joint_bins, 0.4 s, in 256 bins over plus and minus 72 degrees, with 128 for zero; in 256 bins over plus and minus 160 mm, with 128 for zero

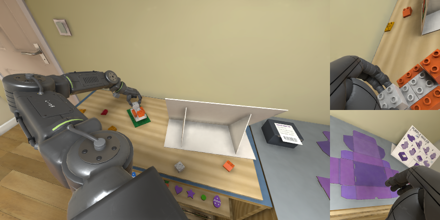R joints -11 123 19 108 103 -53 32, 502 -350 337, 0 0 -100, 100 0 0, 81, tips 13 -10 103, 18 89 104, 3 90 105, -11 90 102, -24 88 86. L joints 77 114 -100 84 132 -43 -56, 294 641 97, 2 -3 -100, -100 10 -2, 26, tips 12 -19 104, 20 -57 105, 5 -57 105, -8 -35 47, -18 -35 43. Torso joints 675. Base. Head 55 42. Camera 99 68 572, 43 61 -67, 82 -58 0

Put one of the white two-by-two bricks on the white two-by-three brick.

128 128 128 128 128 128 128 255 128 128 128 128 128 128 128 128 128 128 128 128 128 128 128 129 127 126 127 129 129 127 35 128 128 128 128 128 128 128 128 128 128 128 128 128 128 128 128 128 128 128 128 128
